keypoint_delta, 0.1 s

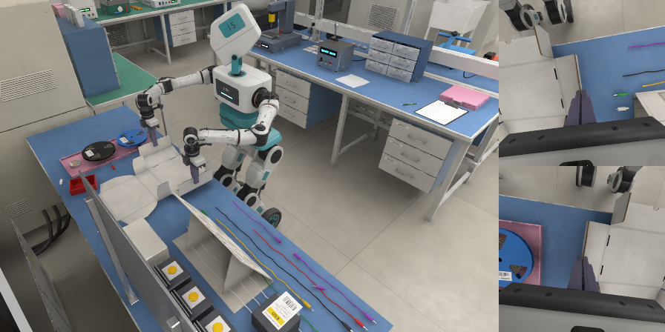R -524 1014 1478, 3 100 -3, 65 -5 -76, 2. L -260 1014 1168, -3 100 4, 65 5 -76, 2. Base. Camera 1909, 0 62 78, 100 0 0

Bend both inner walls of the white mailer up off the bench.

R516481482495499504490501511 L484482519505499495510501488 B500500500
